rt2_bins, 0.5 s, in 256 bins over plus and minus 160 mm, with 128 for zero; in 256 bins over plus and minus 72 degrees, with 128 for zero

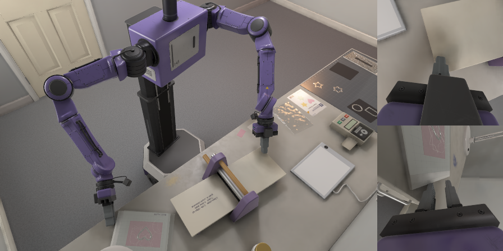R 338 -688 890, 71 -53 -46, 37 -28 89, 26. L 629 -58 933, 39 -35 -85, -68 -73 -1, 0. Camera 756 -725 1832, -41 48 -78, 77 64 0

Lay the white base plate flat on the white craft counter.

0 133 130 128 128 128 128 185 128 128 128 128 128 128 255
